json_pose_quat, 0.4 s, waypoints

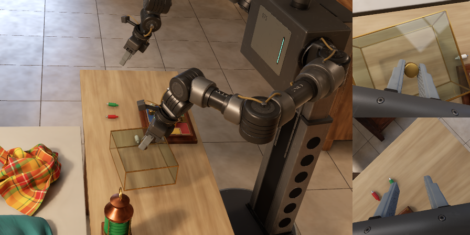R 547 -303 172, 30 -25 -92, -64 -77 0, 46. L 617 163 139, 35 -23 -91, -54 -84 0, 23. Base. Camera 1106 1371 1175, -36 -74 -58, -93 35 13
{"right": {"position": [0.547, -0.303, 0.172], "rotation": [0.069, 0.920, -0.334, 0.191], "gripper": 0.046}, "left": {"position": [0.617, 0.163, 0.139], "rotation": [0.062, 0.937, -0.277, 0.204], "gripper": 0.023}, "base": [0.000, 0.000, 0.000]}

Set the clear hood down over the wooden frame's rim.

{"right": {"position": [0.546, -0.304, 0.173], "rotation": [0.068, 0.920, -0.334, 0.191]}, "left": {"position": [0.533, 0.045, 0.194], "rotation": [0.065, 0.927, -0.307, 0.204], "gripper": 0.000}}
